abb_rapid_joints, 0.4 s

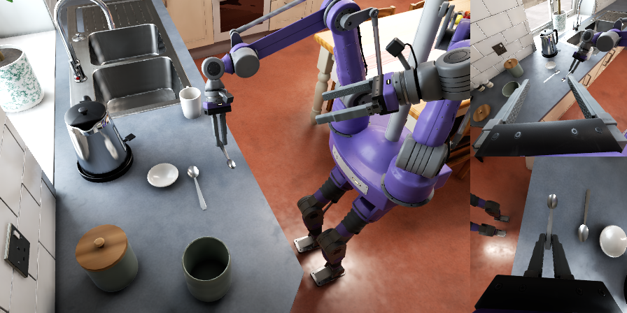R joints 6 16 103 30 82 73, 501 -113 70, 8 48 -87, 99 8 14, 14. L joints 36 -27 62 65 73 88, 356 185 399, 69 -52 -50, -63 -77 -7, 80. Torso joints 287. Camera 722 641 839, -23 -64 -73, -94 34 -1
T_ROB_R: MoveAbsJ [5.9,16.4,103.0,30.3,81.6,73.2], vmax, fine, tool0;
T_ROB_R: g_MoveTo 13.9;
T_ROB_L: MoveAbsJ [36.2,-26.6,61.9,65.3,72.7,88.4], vmax, fine, tool0;
T_ROB_L: g_MoveTo 80.0;
Set_torso [287.0];

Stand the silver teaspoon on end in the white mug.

T_ROB_R: MoveAbsJ [8.8,8.3,93.1,16.4,67.5,56.5], vmax, fine, tool0;
T_ROB_R: g_MoveTo 0.4;
T_ROB_L: MoveAbsJ [36.2,-26.6,61.9,65.3,72.6,88.4], vmax, fine, tool0;
